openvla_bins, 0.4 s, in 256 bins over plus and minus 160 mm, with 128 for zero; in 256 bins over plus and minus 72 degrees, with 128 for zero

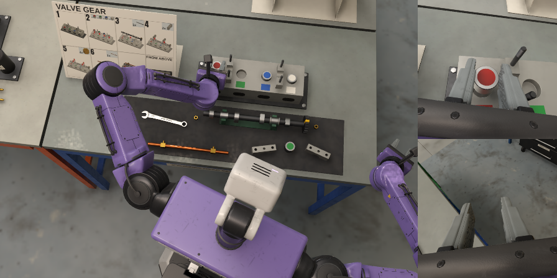R 637 31 1393, 55 -40 73, 75 63 -21, 39. L 28 -261 1468, 20 -61 77, 97 22 -7, 34. Base. Camera 1448, 0 -31 -95

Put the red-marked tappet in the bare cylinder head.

128 128 128 128 128 128 106 128 129 130 128 128 128 65 128 128 128
